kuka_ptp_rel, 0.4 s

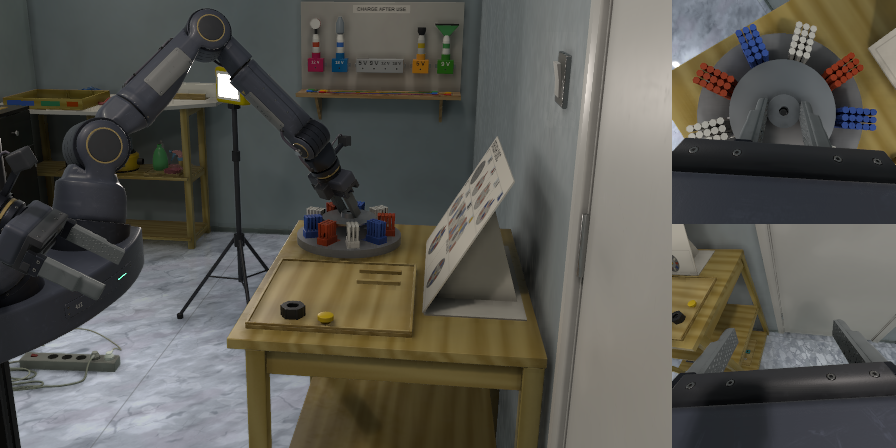R joints 30 -8 -14 140 83 38 41, 374 -305 248, 82 27 -50, 31 -95 0, 110. L joints 46 37 13 92 94 -31 88, 481 586 81, 28 47 -84, 86 -51 0, 36. Torso joints 536. Base. Camera 879 -1098 591, -24 92 -30, 97 25 0

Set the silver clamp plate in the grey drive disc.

L: PTP_REL {A1 -0.36, A2 2.62, A3 -1.54, A4 -0.51, A5 -3.92, A6 1.32, A7 4.12}
L: GRIP(26.1)
